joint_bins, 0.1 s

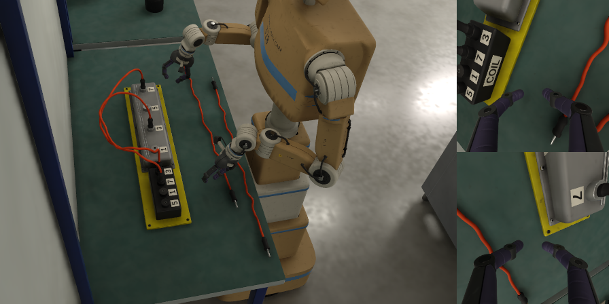R joints -7 7 10 107 -27 -81 39, 348 -355 61, 31 -12 -94, 89 -31 33, 31, tips 0 -24 146, 0 23 146. L joints -8 18 -41 114 21 -74 48, 310 170 63, 41 -8 -91, -84 -43 -34, 30, tips 0 24 146, 0 -23 146. Torso joints 704. Base. Camera 653 1211 1501, -23 -61 -76, -96 25 9

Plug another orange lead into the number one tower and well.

134 127 146 119 117 121 109 63 128 128 128 128 128 128 126 125 136 129 120 114 116 62 128 128 128 128 128 128 128 128 128 128
